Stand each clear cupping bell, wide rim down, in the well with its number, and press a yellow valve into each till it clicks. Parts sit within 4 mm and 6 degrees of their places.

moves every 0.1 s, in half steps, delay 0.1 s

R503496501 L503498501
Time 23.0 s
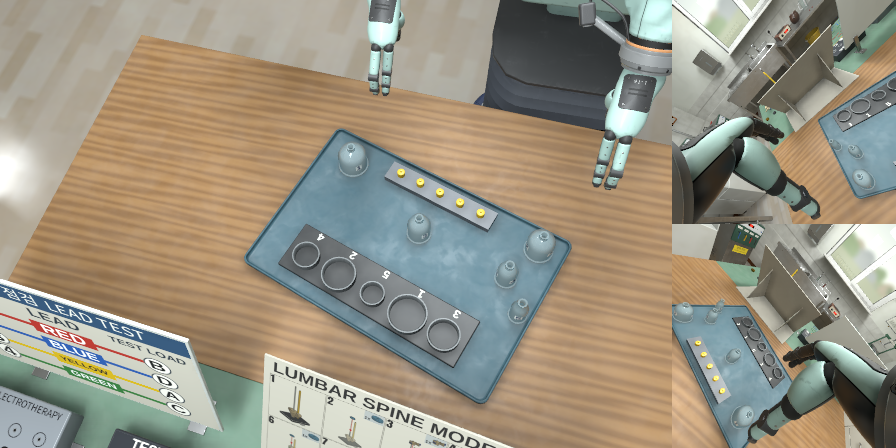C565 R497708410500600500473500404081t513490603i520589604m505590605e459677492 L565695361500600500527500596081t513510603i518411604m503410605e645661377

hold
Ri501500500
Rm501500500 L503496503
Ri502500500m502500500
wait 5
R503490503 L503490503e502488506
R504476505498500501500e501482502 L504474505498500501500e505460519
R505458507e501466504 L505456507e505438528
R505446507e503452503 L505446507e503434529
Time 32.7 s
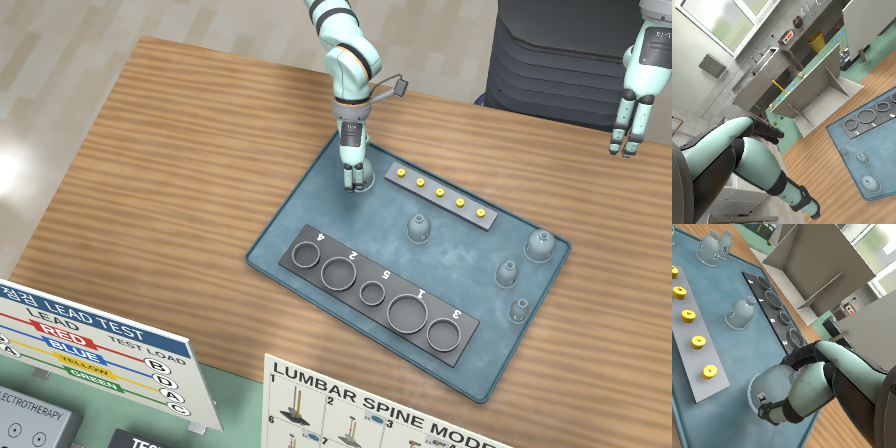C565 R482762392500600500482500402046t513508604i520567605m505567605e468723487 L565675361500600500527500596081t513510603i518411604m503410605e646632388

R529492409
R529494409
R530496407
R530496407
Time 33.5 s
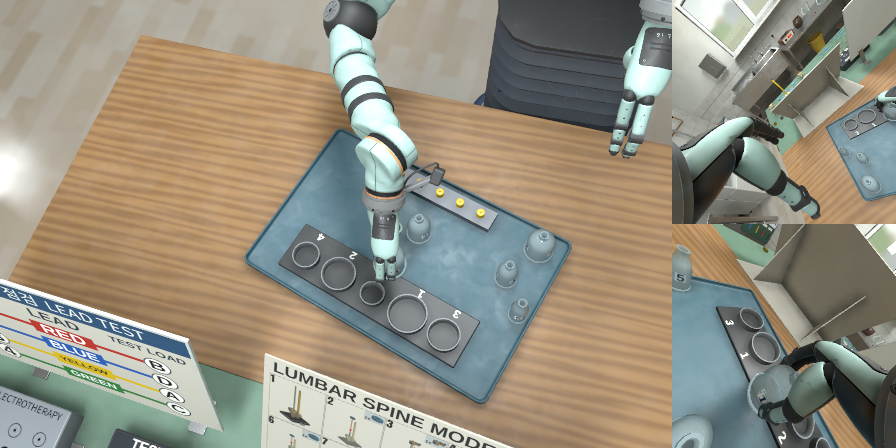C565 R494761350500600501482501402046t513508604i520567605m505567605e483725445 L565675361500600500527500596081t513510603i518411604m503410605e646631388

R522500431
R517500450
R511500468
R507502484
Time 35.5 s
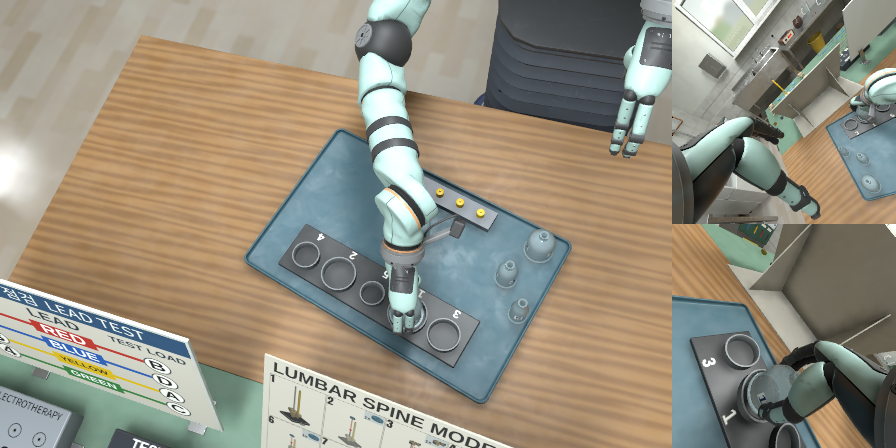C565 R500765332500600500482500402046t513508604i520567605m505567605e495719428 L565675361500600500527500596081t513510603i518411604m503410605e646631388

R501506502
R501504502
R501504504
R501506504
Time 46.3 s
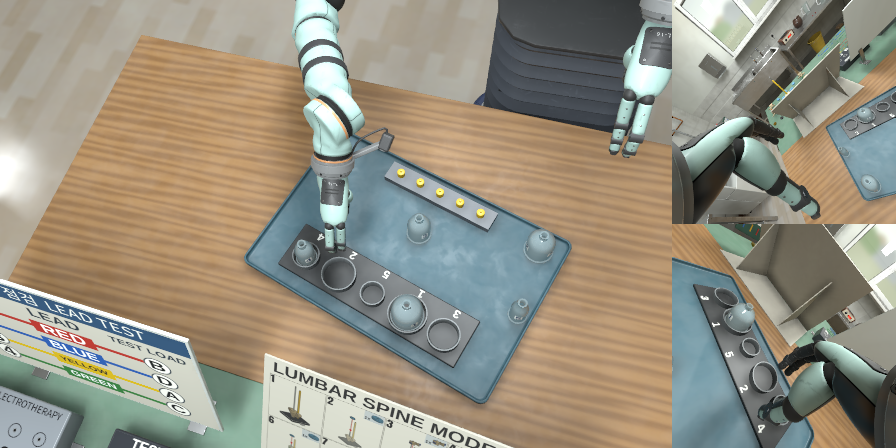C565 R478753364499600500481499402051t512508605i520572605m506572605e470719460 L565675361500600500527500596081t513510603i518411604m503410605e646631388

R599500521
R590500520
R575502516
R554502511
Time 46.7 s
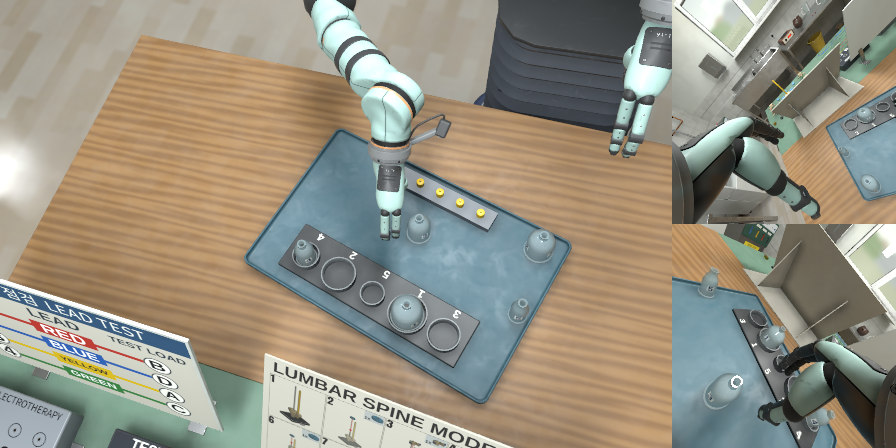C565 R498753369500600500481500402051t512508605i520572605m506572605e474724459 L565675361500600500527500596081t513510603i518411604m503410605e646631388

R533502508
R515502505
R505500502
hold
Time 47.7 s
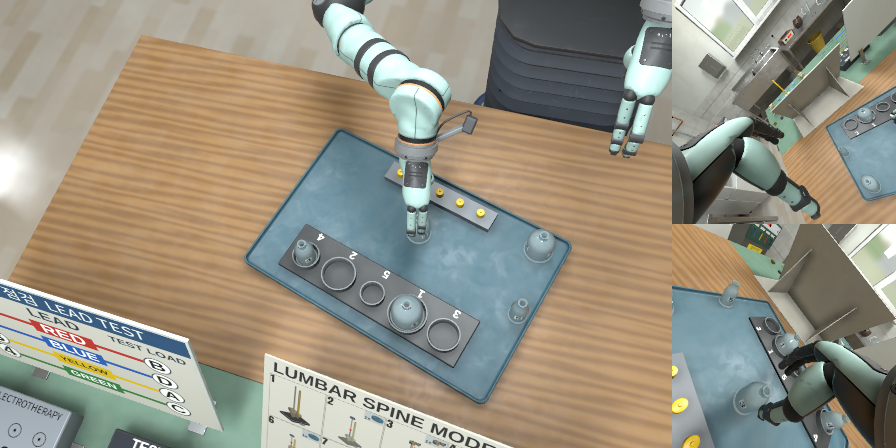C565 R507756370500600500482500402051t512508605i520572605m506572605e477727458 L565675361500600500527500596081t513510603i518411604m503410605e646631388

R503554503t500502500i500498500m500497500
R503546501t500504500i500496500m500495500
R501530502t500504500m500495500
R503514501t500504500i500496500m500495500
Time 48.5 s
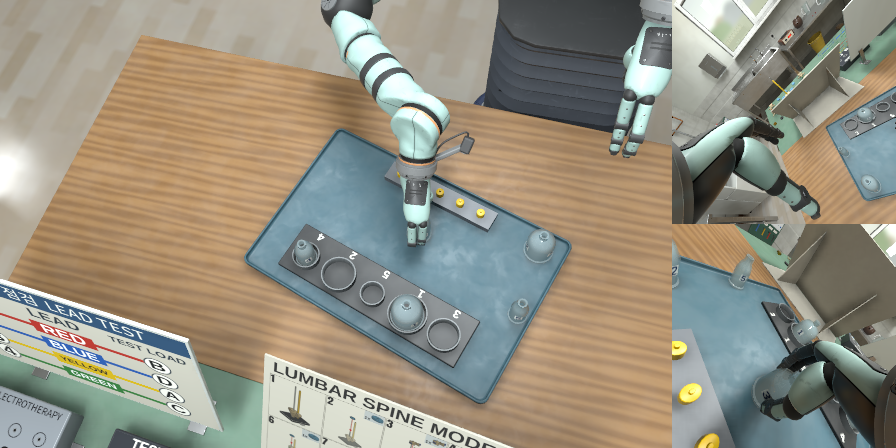C565 R507770370500600500482500402038t513513605i520564606m506564606e480732461 L565675361500600500527500596081t513510603i518411604m503410605e646631388

Rt500501500i500499500m500499500
Rt500507499i500498499m500496499
Rt501512498i500497499m500494499
Ri500496499
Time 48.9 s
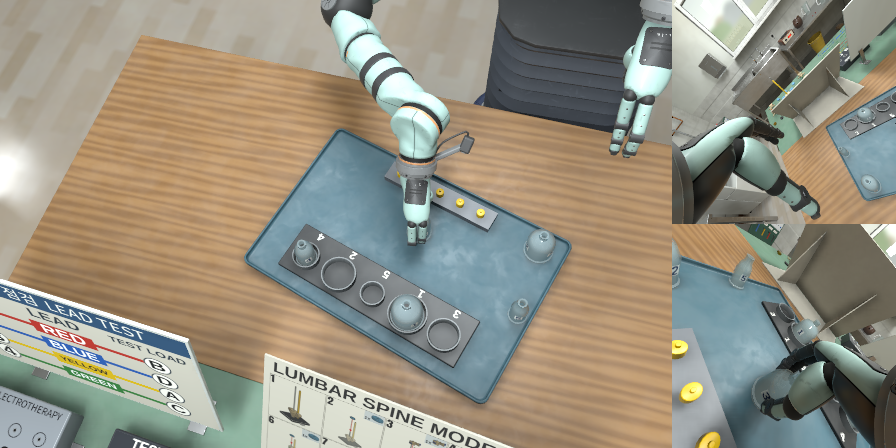C565 R507770371500600500482500402036t513514605i520562605m506562605e480732461 L565675361500600500527500596081t513510603i518411604m503410605e646631388

Rt501511498i500495499m499494498
hold
R500498500
hold
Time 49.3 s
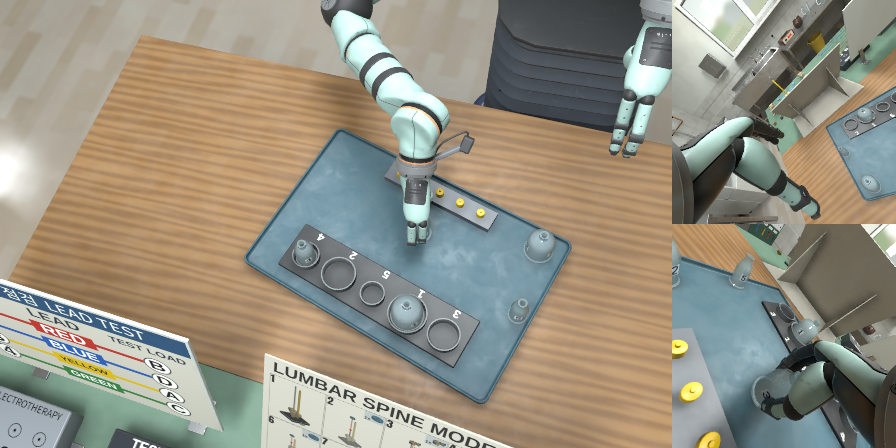C565 R506770370500600500482500402035t513514605i520561605m505562605e480732461 L565675361500600500527500596081t513510603i518411604m503410605e646631388

hold
R502476499
R502454493
R506438472
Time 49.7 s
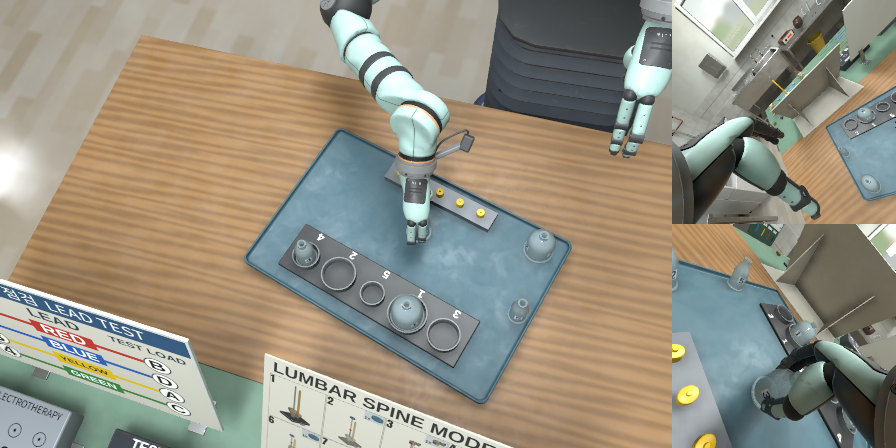C565 R506768370500600500482500402035t513514604i520561605m505562605e479731461 L565675361500600500527500596081t513510603i518411604m503410605e646631388

R511430446
R513444424
R516464410
R518480403t500512498
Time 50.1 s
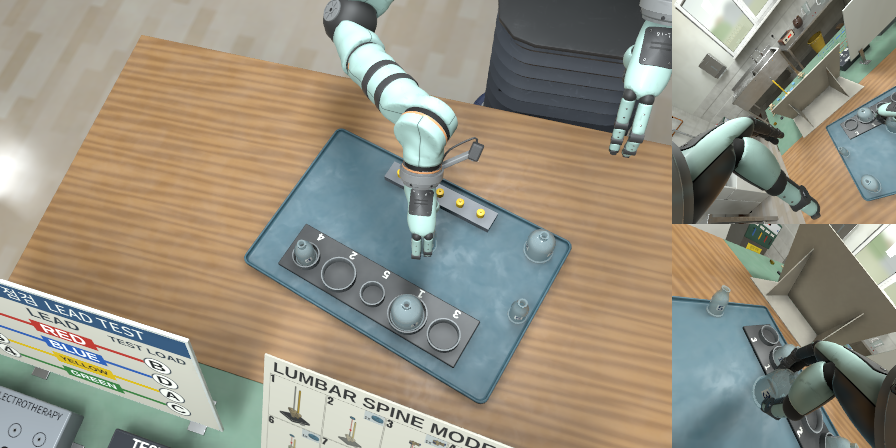C565 R508755356500600501482501402035t513514604i520561605m505562605e482726448 L565675361500600500527500596081t513510603i518411604m503410605e646631388

R519490400t500514497i499494499m500493498
R519494400t500515497
R516498404
R513516419m500492498
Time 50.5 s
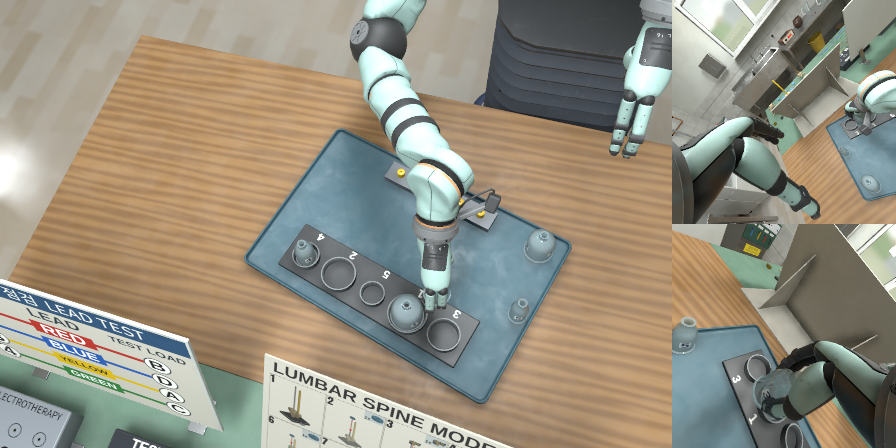C565 R512754334500600501482501402034t513515604i520561605m505562605e493718429 L565675361500600500527500596081t513510603i518411604m503410605e646631388

R511534442
R505536470
R502530493
R499520503
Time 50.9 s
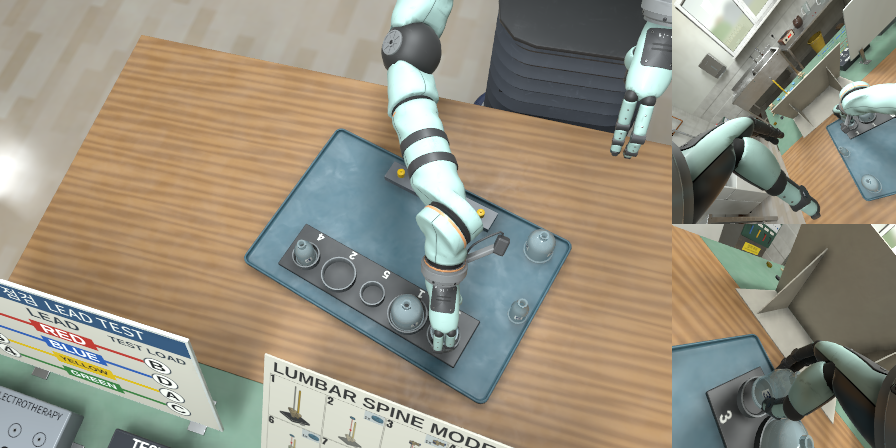C565 R514761322500600501482501402034t513515604i520561605m505562605e506712419 L565675360500600500527500596081t513510603i518411604m503410605e646631388

R500508504t500510499i499496500m500494499
hold
hold
hold
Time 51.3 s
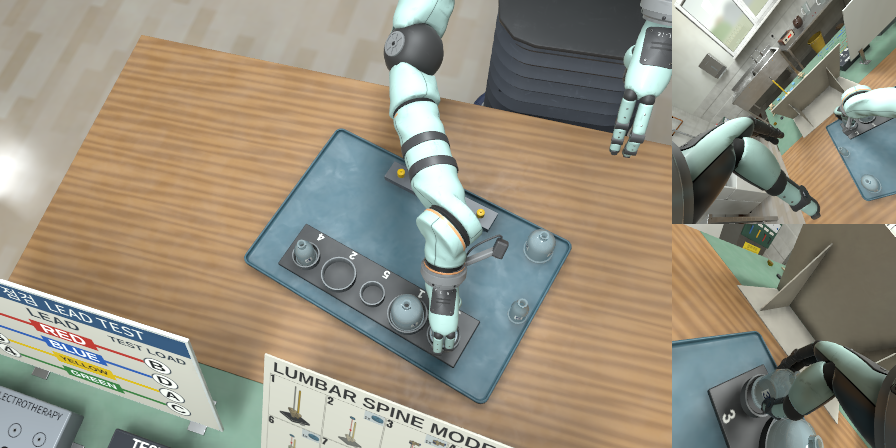C565 R514763322500600500482500402035t513515605i519562606m505562606e507712419 L565675361500600500527500596081t513510603i518411604m503410605e646631388

hold
hold
R500496504
hold
R500496504
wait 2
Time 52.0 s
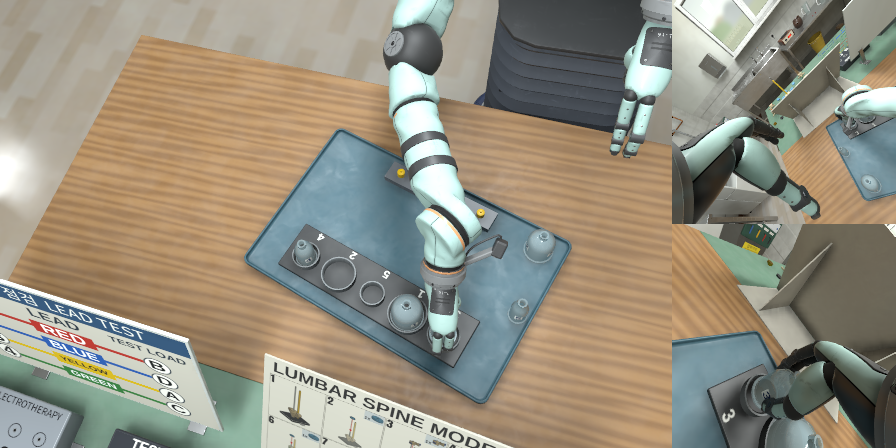C565 R514763323500600500482500402035t513514605i519562606m505562606e507713419 L565675361500600500527500596081t513510603i518411604m503410605e646631388

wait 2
R503500503
R503502503
R501504504
R501504504
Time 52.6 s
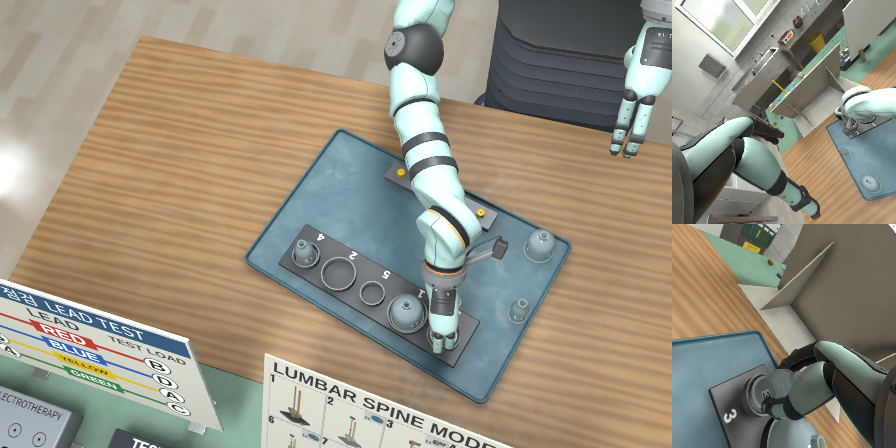C565 R514764323500600500482500402035t513514605i519562606m505562606e507713419 L565675361500600500527500596081t513510603i518411604m503410605e646631388

R501504504
R501506504
R501506504
R501504504
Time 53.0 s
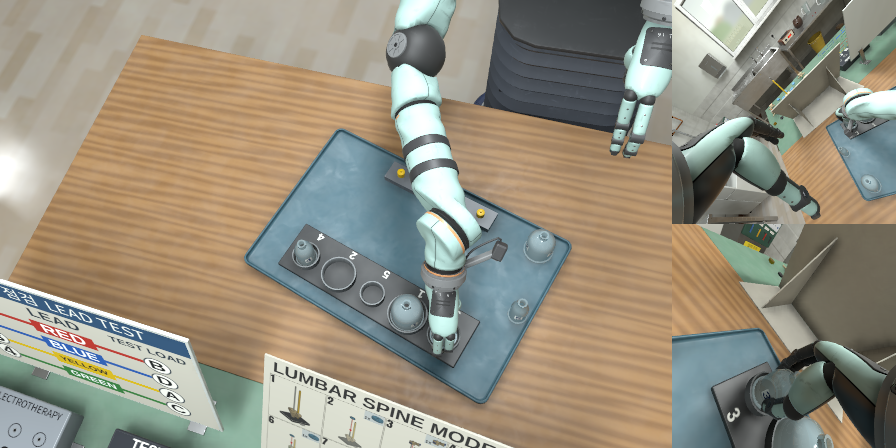C565 R514766323500600500481500402035t513514605i519562606m505562606e508713419 L565675361500600500527500596081t513510603i518411604m503410605e646631388

R501504504
R501504504t500505499i500498499m500497499
Rt500499500i500499500m500499500
R501498504i500501500m500501500
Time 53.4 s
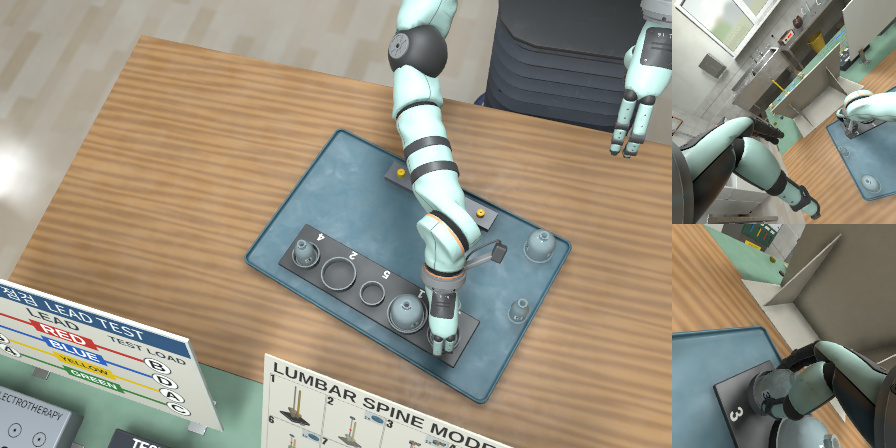C565 R514768323500600500482500402036t513514605i520562605m505562606e508714419 L565675361500600500527500596081t513510603i518411604m503410605e646631388

Rt500499500i500502500m500502500
Rt500498500i500503500m500503500
Rt500497500i500503500m500503500
Rt500495500i500506500m500506500
Rt500497500
Rt500499500
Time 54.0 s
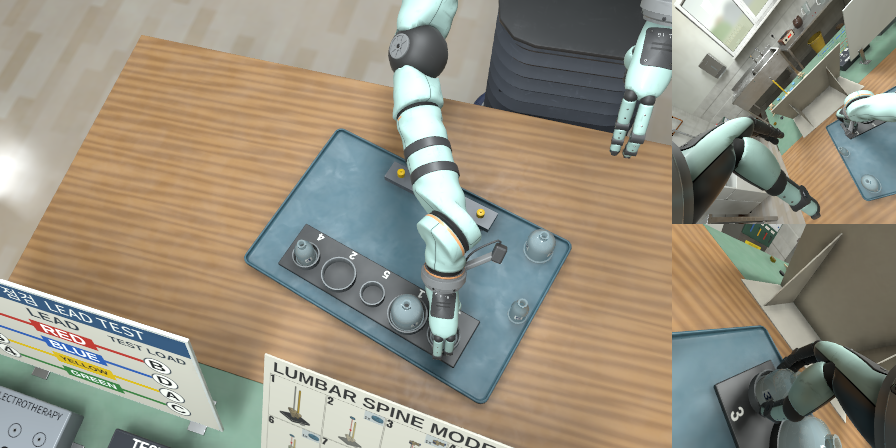C565 R514768323500600500482500402044t512510605i520566605m505567606e509714419 L565675361500600500527500596081t513510603i518411604m503410605e646631388

R500486504
R500470504
R503450503
R509430505
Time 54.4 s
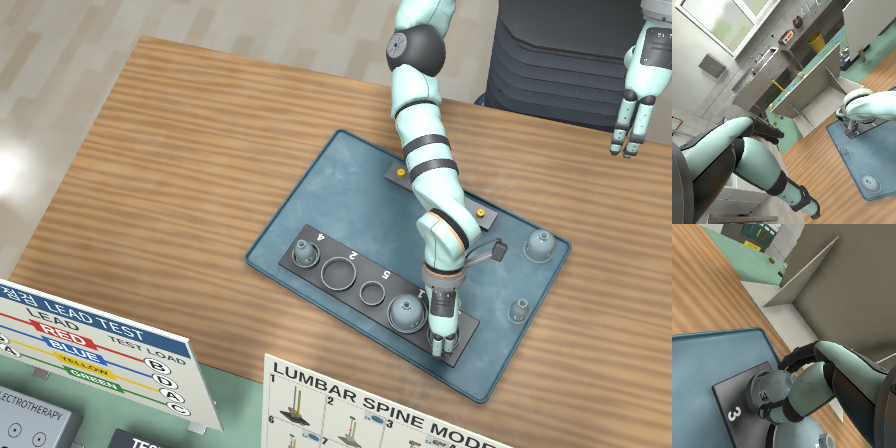C565 R514766323500600500482500402049t512509605i520569605m505570606e507713419 L565675361500600500527500596081t513510603i518411604m503410605e646631388

R530434512i500499500m500498500
R562458521t500505500i500498500
R579480527t500502500m500498500
R586492526t500502500m500498500e521514498
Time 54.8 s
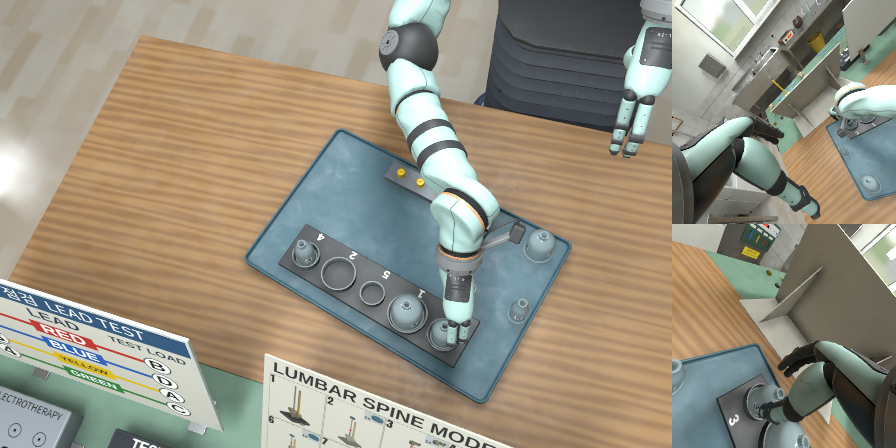C565 R521754325500600500482500402047t512510605i520569605m505569606e505714420 L565675361500600500527500596081t513510603i518411604m503410605e646631388

R583496525t501507499i500496500m500495499
R573496523t500501500i500499500m500499500
R557500518t500506499i500496499m500496499
R540502514t500498500i501500500m500501500
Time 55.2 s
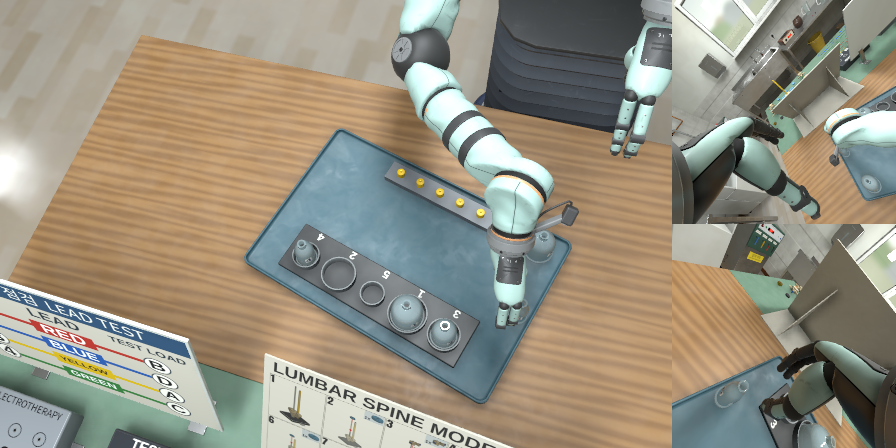C565 R539753330500600500481500402038t513515604i520566605m505565605e510717420 L565675361500600500527500596081t513510603i518411604m503410605e646631388

R521504509
R509504505i500501500m500501500
hold
hold
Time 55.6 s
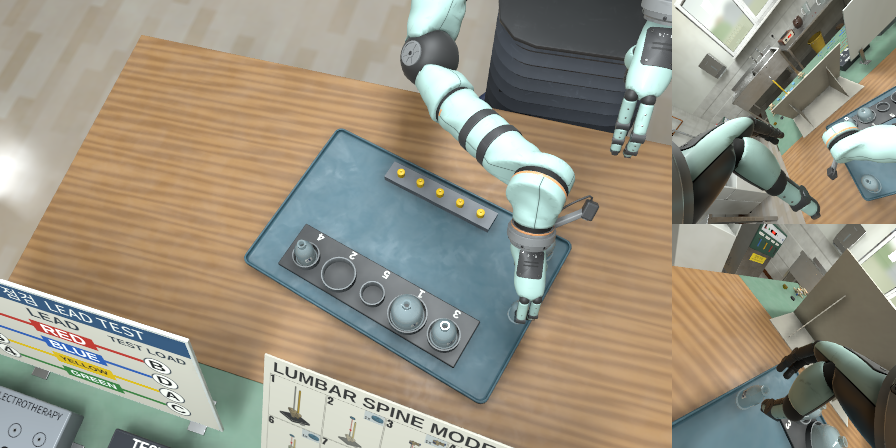C565 R545754332500600500482500402040t513513604i520566605m505566605e513719420 L565675361500600500527500596081t513510603i518411604m503410605e646631388

hold
hold
R501514502
R501534502
R501548502
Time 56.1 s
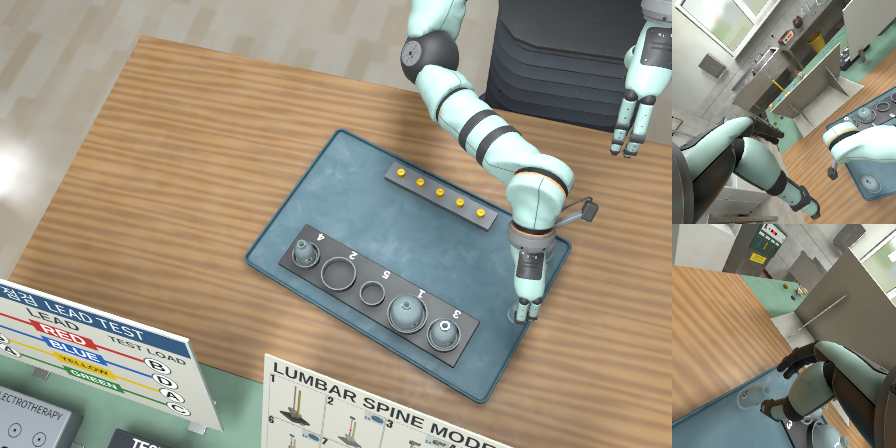C565 R545756332500600500482500402040t513513604i520565605m505566605e513719420 L565675361500600500527500596081t513510603i518411604m503410605e646631388

R501554502t500503500i500498500m500498500
R501544504499500498500t500505500i500495500m500495500
R500530504t500505500
R499516503t500504500i500496500m500496500
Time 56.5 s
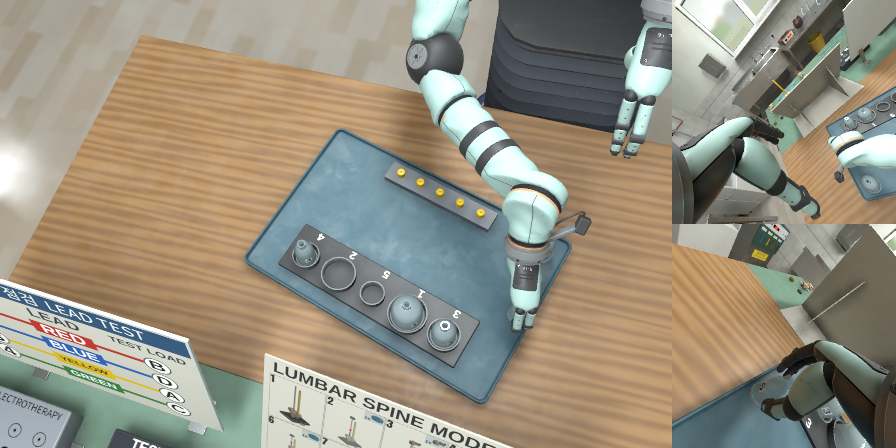C565 R545767332500600500482500402036t513515604i520563605m505563605e515722422 L565675360500600500527500596081t513510603i518411604m503410605e646631388

R501504502t500504500i500496500m500496500
R501498502t500504500i500496500m500496500
Rt500504500i500496500m500496500
Rt500499500i500498500m500496500
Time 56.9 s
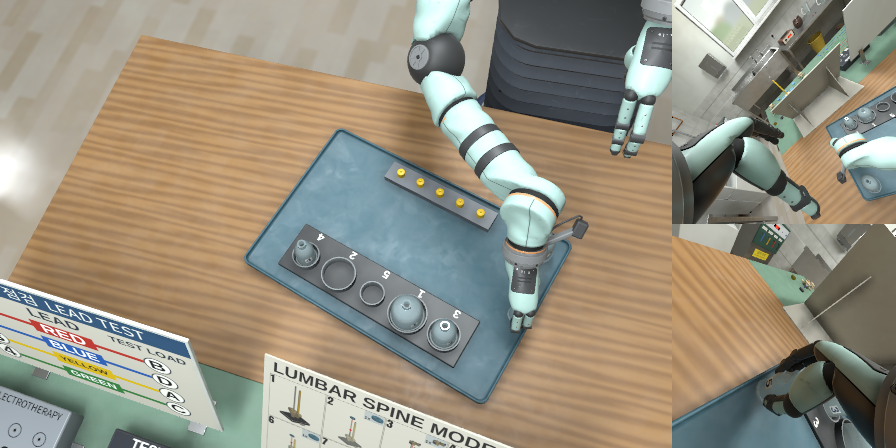C565 R545770332500600500482500402026t513520605i520558605m505558605e516723422 L565675361500600500527500596081t513510603i518411604m503410605e646631388

Rt500503500i500499500m500499500
Rt500509498i500497499m500498499
Rt501513497i499496499m500497498
R500494504t501510497i499497499
R499474503i499495499m500495499
R493452503t500509498
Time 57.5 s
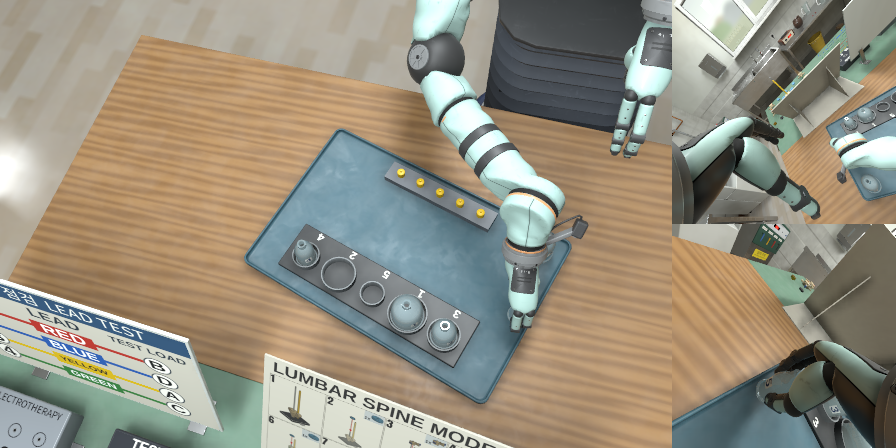C565 R545770332500600500482500402023t513521604i520558605m505557605e516723422 L565675361500600500527500596081t513510603i518411604m503410605e646631388

R473432508e469482497
R451420513
R427432516t501511498i500494499m500494498
R408454517t501513497i499493499
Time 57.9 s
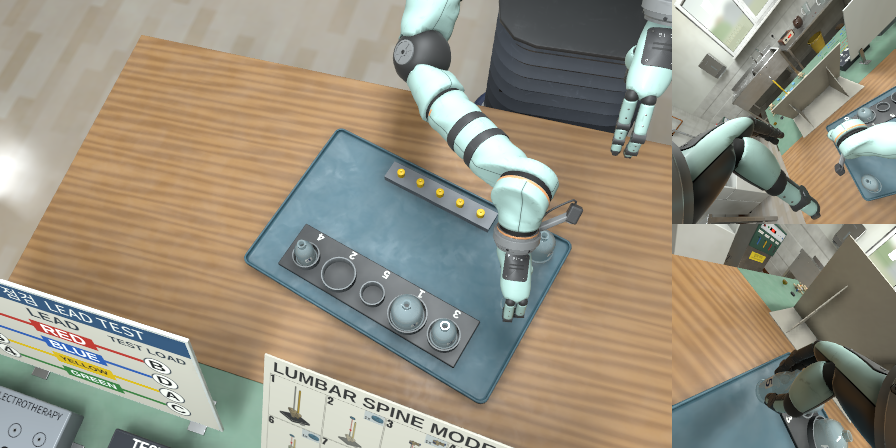C565 R539756333500600500482500402023t513521604i520557605m505557605e509720422 L565675361500600500527500596081t513510603i518411604m503410605e646631388

R398472519m500493497
R396484520i499493498
R396492520
R395496522
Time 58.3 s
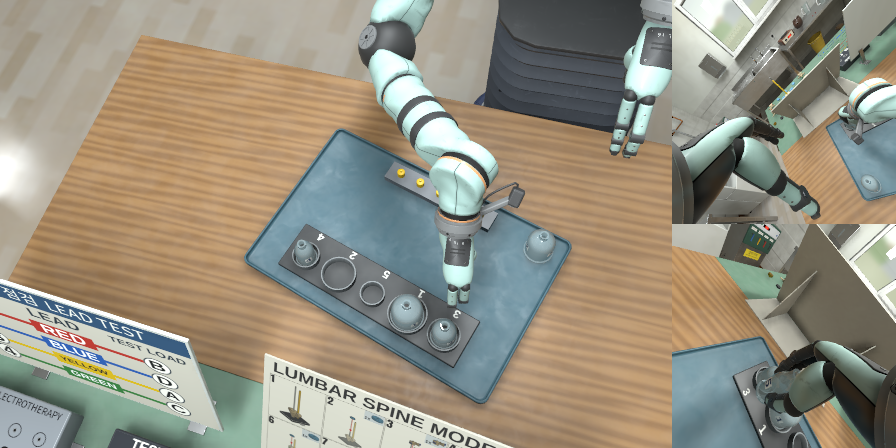C565 R517750336501600500482500402023t513521604i520557605m506556605e495719428 L565675361500600500527500596081t513510603i518411604m503410605e646631388

R395502522
R400510520
R422532514
R446552511
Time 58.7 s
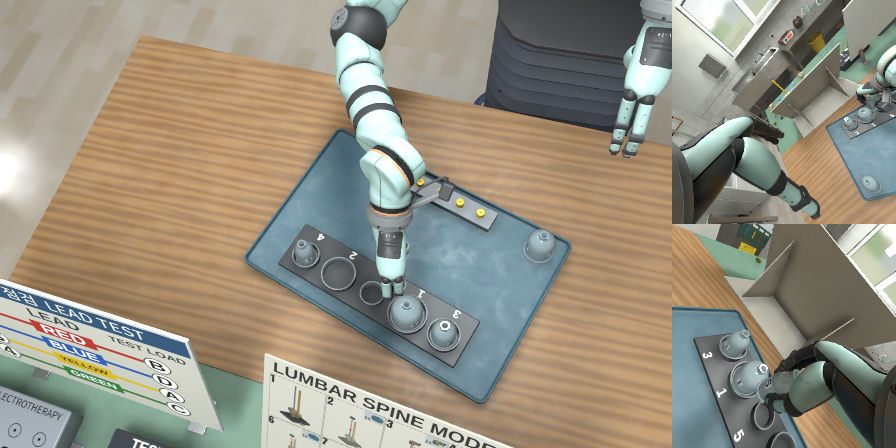C565 R493751341501600500482500402023t513521604i520557605m506556605e485717436 L565675361500600500527500596081t513510603i518411604m503410605e646631388

R471550507
R491536504
R499520503t501512497i499495498m499495498
R503506503t501509498i499496499m500496499
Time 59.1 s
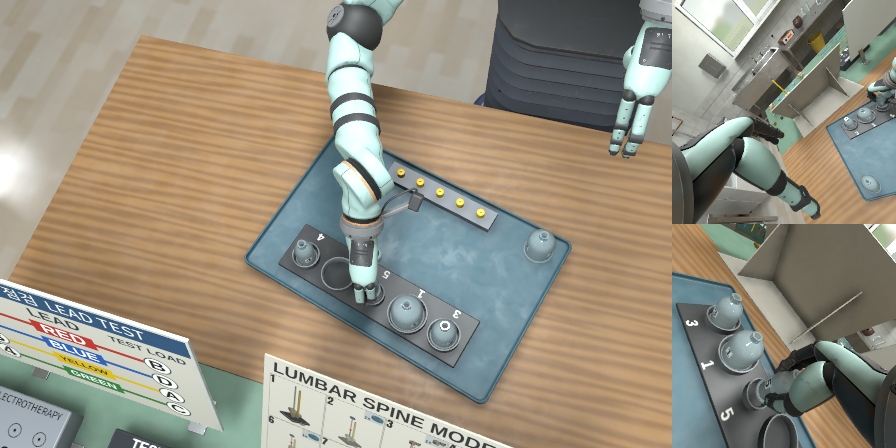C565 R485762342501600500482500402022t513521604i520557605m506556605e484720439 L565675361500600500527500596081t513510603i518411604m503410605e646631388

Rm500496499
hold
hold
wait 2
R504496499
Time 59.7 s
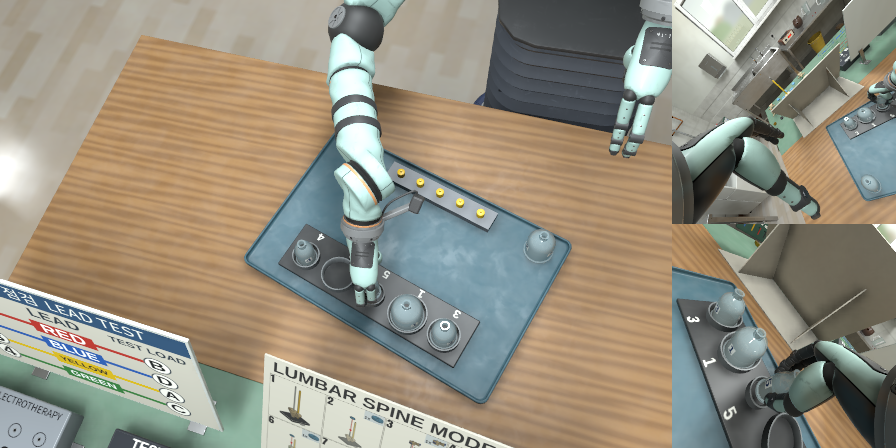C565 R485763342501600500482500402023t513521604i520557605m505557605e484720439 L565675361500600500527500596081t513510603i518411604m503410605e646631388

hold
hold
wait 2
R501500504
R501502504
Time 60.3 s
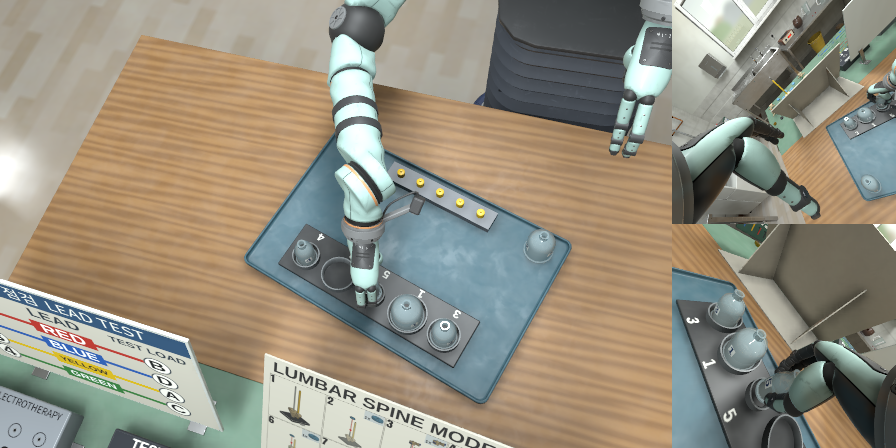C565 R485763341501600500482500402023t513521604i520557605m505557605e485720438 L565675361500600500527500596081t513510603i518411604m503410605e646631388

R501504502
R501506502
R501506502
R501504502
